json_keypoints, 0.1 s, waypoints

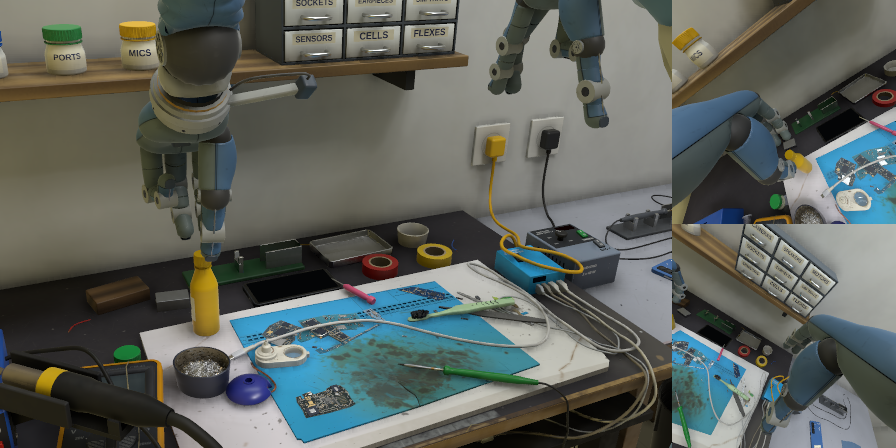R 597 -67 354, 0 0 -100, 100 0 0, 154, tips 26 -18 196, 41 167 199, 11 168 200, -19 65 110. L 724 386 169, 0 0 -100, -100 0 0, 50, tips 27 -37 198, 42 -113 200, 11 -113 200, -18 -64 107. Camera -136 594 584, 82 -39 -42, -42 -91 3
{"right": {"points": [596.8, -66.9, 473.6, 509.8, -67.2, 353.7, 683.4, -67.2, 353.4], "thumb": [26.4, -17.6, 196.3], "index": [41.2, 166.8, 198.6], "middle": [10.9, 167.8, 199.6], "ring": [-18.7, 64.8, 110.4]}, "left": {"points": [724.0, 386.4, 288.9, 688.9, 386.1, 168.9, 758.5, 386.2, 168.8], "thumb": [26.6, -37.2, 197.8], "index": [41.7, -112.6, 199.6], "middle": [10.9, -112.7, 199.9], "ring": [-18.2, -64.3, 106.6]}}

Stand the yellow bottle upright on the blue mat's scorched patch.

{"right": {"points": [596.9, -67.1, 473.4, 510.0, -67.3, 353.5, 683.6, -67.2, 353.4], "thumb": [26.3, -17.3, 196.4], "index": [41.3, 166.9, 198.6], "middle": [10.2, 167.8, 199.6], "ring": [-18.7, 64.8, 106.4]}, "left": {"points": [724.1, 386.4, 288.8, 689.4, 386.2, 168.8, 758.6, 386.2, 168.8], "thumb": [26.8, -36.9, 197.9], "index": [41.5, -112.3, 200.2], "middle": [11.0, -112.9, 200.0], "ring": [-18.2, -64.3, 106.7]}}
